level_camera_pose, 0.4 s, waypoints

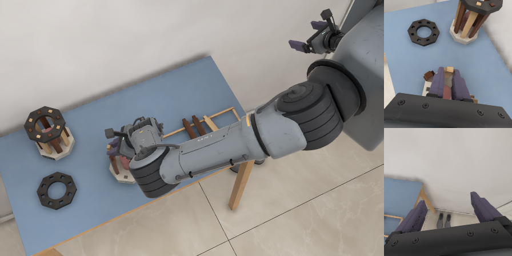R 396 1206 950, -44 62 65, 75 -15 65, 94. L -232 1352 593, -62 78 7, 11 0 99, 20. Base. Camera 1493, 2 90 45, 100 -2 0
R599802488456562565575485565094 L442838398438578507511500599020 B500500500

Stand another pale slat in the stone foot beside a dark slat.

L442838398438578507511500599035
